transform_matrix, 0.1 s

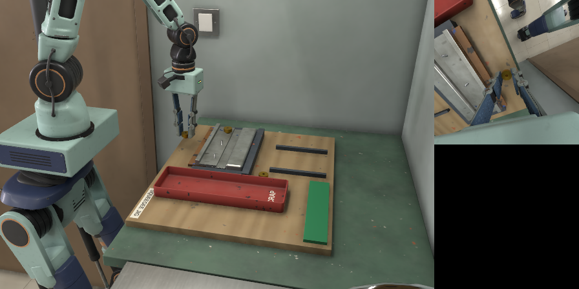R 295 198 79, 0 1 -100, -99 13 0, 25. Base. Camera 715 -982 644, -24 86 -44, 96 26 0
matrix: -0.132 -0.991 -0.003 0.295 -0.991 0.132 0.006 0.198 -0.006 0.004 -1.000 0.079; gripper: 0.025
base: 0.000 0.000 0.000

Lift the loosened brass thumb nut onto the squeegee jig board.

matrix: -0.531 -0.847 0.000 0.293 -0.847 0.531 0.007 0.198 -0.006 0.004 -1.000 0.056; gripper: 0.015
